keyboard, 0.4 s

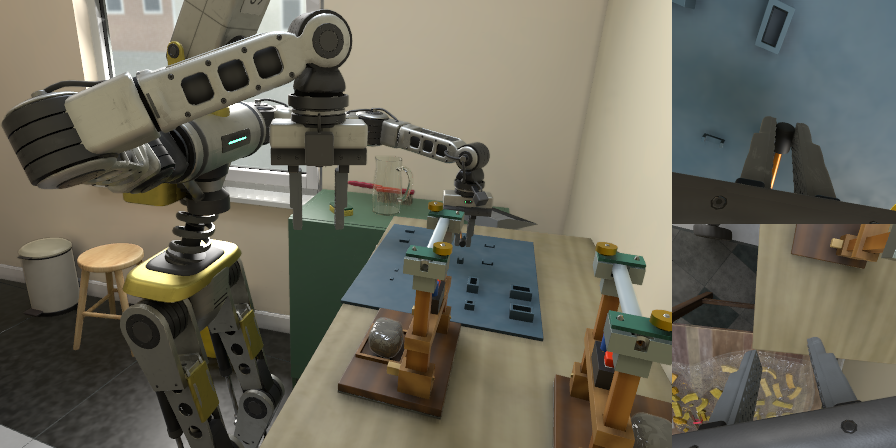R -18 199 565, 1 100 0, 100 -1 6, 41. L 319 433 1082, 0 100 -1, -98 0 17, 15. Base. Camera 532, 1 34 94, 100 -2 0

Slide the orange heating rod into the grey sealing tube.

L> a12 r66 s43 q15 x15
